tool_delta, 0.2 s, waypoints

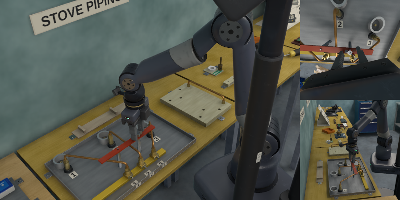R -79 745 845, 0 100 0, 42 0 91, 40. Base. Camera 842, -3 59 81, 100 5 0

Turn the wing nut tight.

R499500500500500500460 B500500500
